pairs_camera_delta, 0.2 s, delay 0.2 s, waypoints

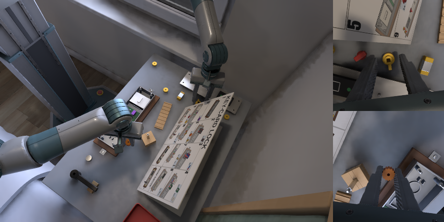R -152 125 812, -5 45 89, -99 -13 1, 24. L 152 -53 923, -7 55 83, -99 -16 2, 45. Base. Camera 852, 5 -45 -89

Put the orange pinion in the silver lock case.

R: position x=-48 y=-69 z=+35 rotation rx=-1.2 ry=+10.7 rz=+21.5 grip=-10 | L: position x=+0 y=-1 z=+0 rotation rx=-0.5 ry=+0.1 rz=-0.3 | base forward=+0 left=+0 turn_left=+0.0
